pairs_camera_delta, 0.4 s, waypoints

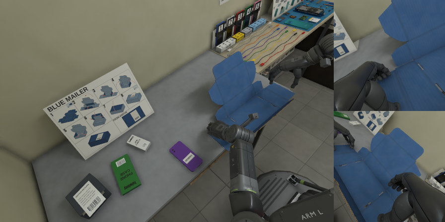R 537 -129 853, 5 72 69, -88 -29 37, 74, tips 15 2 124, 21 91 125, 4 91 125, -12 92 122, -27 90 109. L 260 106 855, 31 45 84, 62 57 -54, 70, tips 13 -4 124, 21 -89 125, 5 -89 125, -11 -89 121, -28 -92 108. Base. Camera 1575, -14 -63 -76

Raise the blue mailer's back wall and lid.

R: position x=-38 y=+86 z=-26 rotation rx=+2.5 ry=-6.4 rz=-8.5 grip=+1 thumb thumb_x=+0 thumb_y=+0 thumb_z=+0 index index_x=+0 index_y=+1 index_z=+1 middle middle_x=+0 middle_y=+0 middle_z=+0 ring ring_x=+0 ring_y=+0 ring_z=+0 little little_x=-1 little_y=+3 little_z=-1 | L: position x=+3 y=+10 z=+8 rotation rx=-0.5 ry=+0.2 rz=-0.7 grip=-2 thumb thumb_x=+2 thumb_y=-1 thumb_z=+0 index index_x=+0 index_y=+0 index_z=+0 middle middle_x=-1 middle_y=+1 middle_z=+0 ring ring_x=-2 ring_y=-2 ring_z=+1 little little_x=+1 little_y=+0 little_z=+0 | base forward=+0 left=+0 turn_left=+0.0
